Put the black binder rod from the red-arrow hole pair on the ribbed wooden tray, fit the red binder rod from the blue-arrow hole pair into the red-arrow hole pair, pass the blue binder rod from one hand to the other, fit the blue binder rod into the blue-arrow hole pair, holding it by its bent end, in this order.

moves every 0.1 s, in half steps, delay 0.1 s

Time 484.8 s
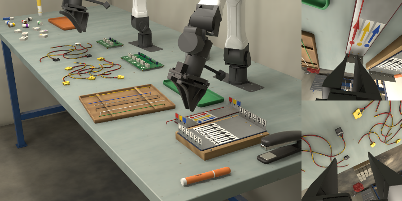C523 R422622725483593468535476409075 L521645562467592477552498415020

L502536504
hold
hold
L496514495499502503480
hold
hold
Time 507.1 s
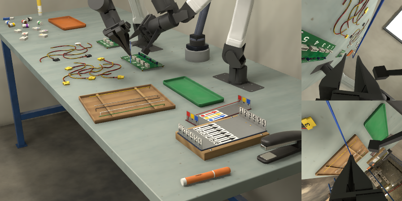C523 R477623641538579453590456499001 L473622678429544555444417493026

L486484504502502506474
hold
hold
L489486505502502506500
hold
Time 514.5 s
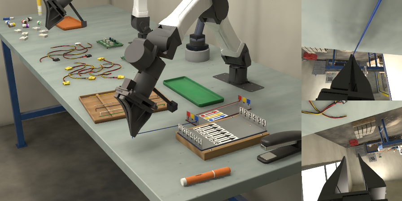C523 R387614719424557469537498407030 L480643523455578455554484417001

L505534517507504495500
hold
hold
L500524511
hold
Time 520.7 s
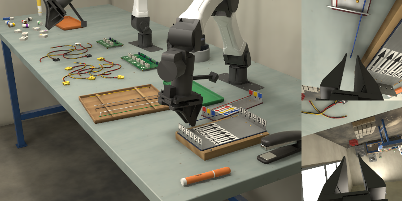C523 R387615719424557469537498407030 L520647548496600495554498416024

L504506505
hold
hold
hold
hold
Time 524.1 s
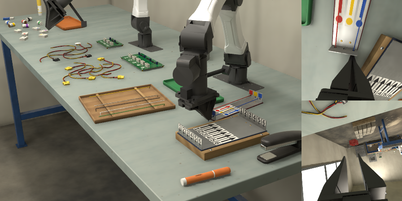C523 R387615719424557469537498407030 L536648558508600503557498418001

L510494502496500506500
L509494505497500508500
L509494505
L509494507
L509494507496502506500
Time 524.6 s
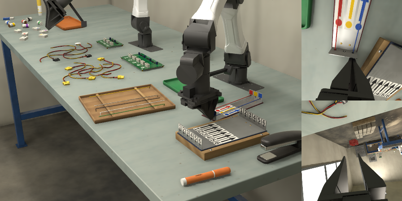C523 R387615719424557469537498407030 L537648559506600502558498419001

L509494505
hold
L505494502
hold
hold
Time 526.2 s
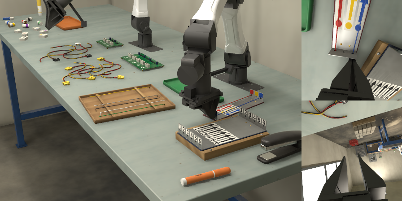C523 R387615719424557469537498407030 L538648559508600503558497419001

L509492505
L508492503
hold
hold
hold
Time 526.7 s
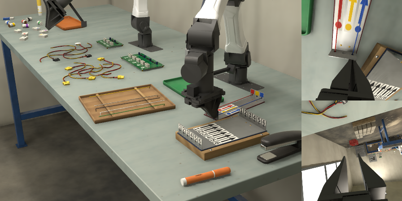C523 R387615719424557469537498407030 L539647560506600501559497419001

hold
L499492498496502506511
hold
hold
hold
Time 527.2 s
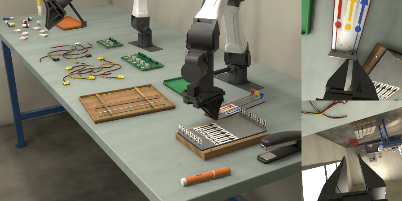C523 R387615719424557469537498407030 L539648560506600501559498419012

L498490496
L492488492493502505500
L483486485492504506500
L478486483490504507500
L477486482488504507500
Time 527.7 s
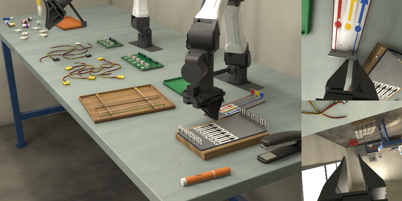C523 R387615719424557469537498407030 L539648560505600501558498419012

L477484482488504507500
L478484483488504507500
L480482484
L484482487
hold
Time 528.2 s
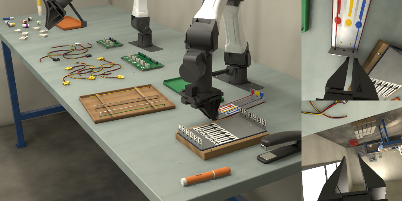C523 R387615719424557469537498407030 L537648559504600499557496418012

hold
L489482489492502506488
hold
hold
L489482489
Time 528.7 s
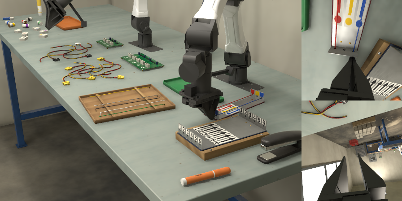C523 R387615719424557469537498407030 L537648559504600498557496418001

hold
L499484494493502505500
L510488498
L518488501495500504500
L520492507
L518492506
hold
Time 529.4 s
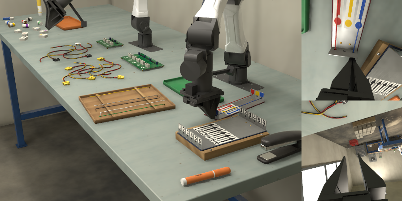C523 R387615719424557469537498407030 L539648559504600497557496418001

hold
hold
hold
L502490499497502503513
hold
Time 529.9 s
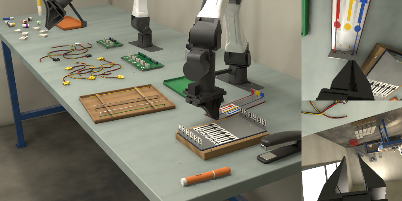C523 R387615719424557469537498407030 L540648560504600498558496419003

hold
hold
L495482498499502503500
L482464499503500501500
L472448496503500503500
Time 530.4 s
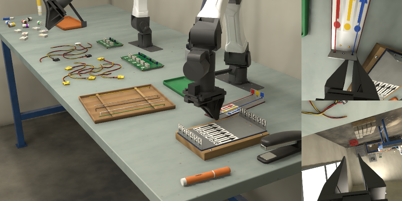C523 R387615719424557469537498407030 L540648560504600498558496418014

L471440488496500510500
L475446487488500518500
L484456494486500523500
L489456494479502528500
L491464495477502532500
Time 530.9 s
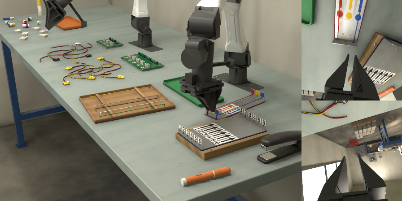C523 R387615719424557469537498407030 L536640558498600494558496418014

L494478496475502532500
L496490500477504532500
L495496504475504534500
L498496510471504540500
L502494514467504545500
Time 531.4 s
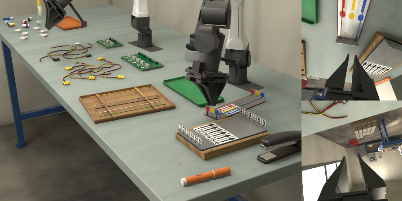C523 R387615719424557469537498407030 L537638560483597483559496419014

L505492517464504548500
L504496516465504545500
L501508508470504537500
L497526503479504526500
L491550508492504517500
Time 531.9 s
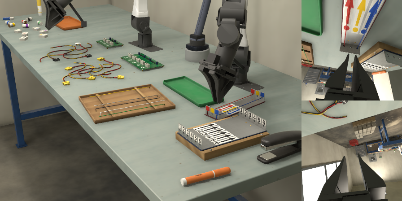C523 R387615719424557469537498407030 L542640567464587468561497421014

L488560514502502510500
L489546511
hold
hold
hold
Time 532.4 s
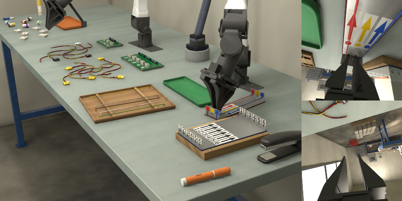C523 R387615719424557469537498407030 L541648569460586469561499421014

L486504487498498501500
L477500477497496499500
L463500468497494499500
L447494457
L433490444
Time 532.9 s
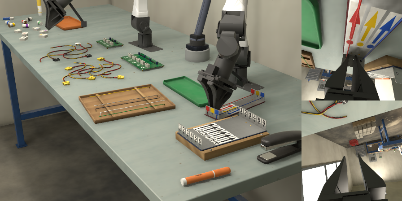C523 R387615719424557469537498407030 L538648568460587469560499420014

L423490437
L414490436494496502500
L413492437
L414496445498496501500
L414500452499496498500
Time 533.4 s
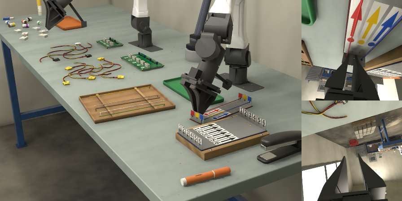C523 R387615719424557469537498407030 L525648560460587469560499420014

L415504453501498497500
L416504455
L418506456
L418506456503498497500
L418506456
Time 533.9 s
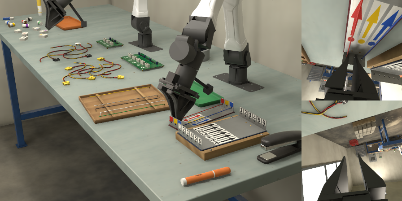C523 R387615719424557469537498407030 L509647551460586469558498419014

L418506456503498497500
L422506459503498497500
L425508462
L431510466503498497500
L437512470503498497500
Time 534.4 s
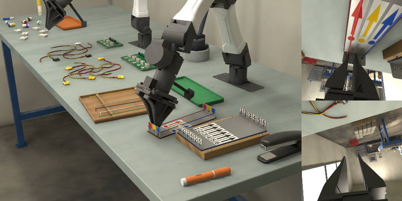C523 R387615719424557469537498407030 L494647542460586469557498418014

L446512475
L452512479503500497500
L460512482501500497500
L465512484
L476514490
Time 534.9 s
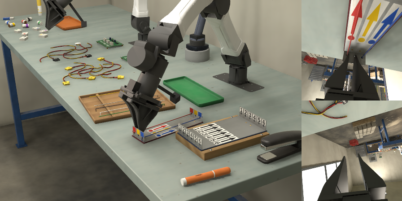C523 R387615719424557469537498407030 L483646536459585468557497418014

L485514495
hold
hold
L507490506502498499500
L517466508
L524444510501500502500
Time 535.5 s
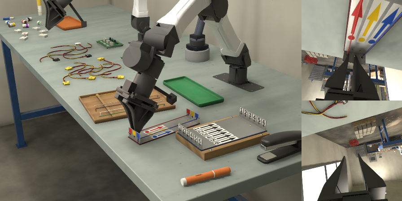C523 R387615719424557469537498407030 L481646535459585468556497417014

L530422509497500503500
L532404504491494508500
L533400497485488515500
L534408494481482517500
L533422490479478518500
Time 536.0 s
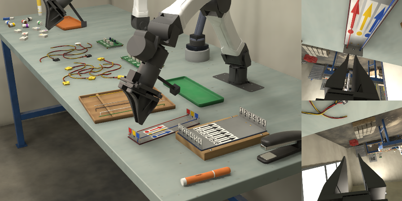C523 R387615719424557469537498407030 L485638536458584466558496419014

L533436490479476518500
L538442493478474520500
L543444495478472520500
L550440494477470523500
L560432498473466524500
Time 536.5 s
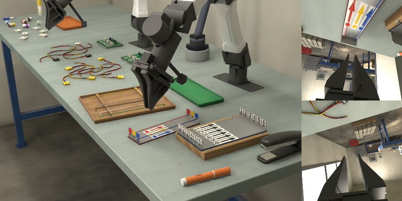C523 R387615719424557469537498407030 L492629538456578455567494426014

L572426506472462527500
L583422512470460528500
L584424514470460528500
L577434513474466526500
L565450514478472520500
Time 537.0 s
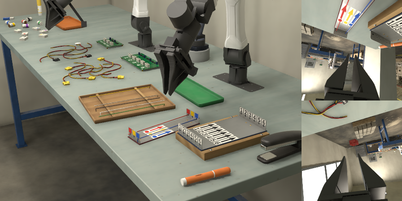C523 R387615719424557469537498407030 L506621542458567438580494440014

L545468509487480514500
hold
hold
hold
hold
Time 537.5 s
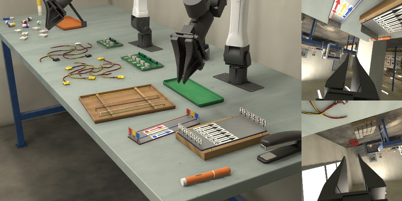C523 R387615719424557469537498407030 L514615544460559429586496449014

hold
hold
hold
hold
hold
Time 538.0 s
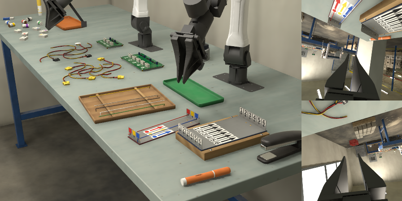C523 R387615719424557469537498407030 L514615544460558429586497449014

hold
hold
hold
hold
hold
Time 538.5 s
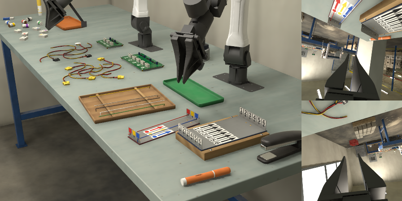C523 R387615719424557469537498407030 L514615544460558429586497449014

done
